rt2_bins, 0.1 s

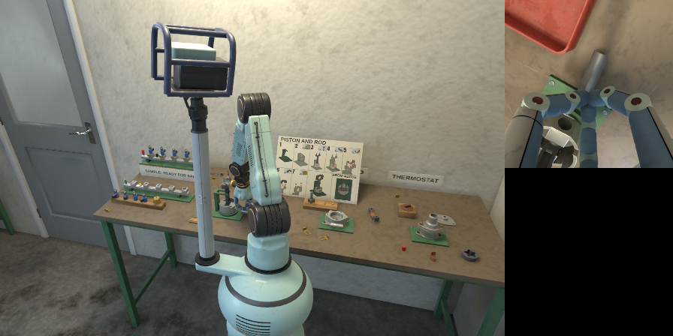R 329 197 46, 18 0 -98, -98 2 -18, 0, tips 0 -8 142, 5 2 141, -5 3 141. Base. Camera -926 -234 996, 83 26 -49, 28 -96 -3

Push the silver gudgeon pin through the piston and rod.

0 128 128 128 128 128 128 255 128 121 133 137 133 135 119 133 135 128 128 128
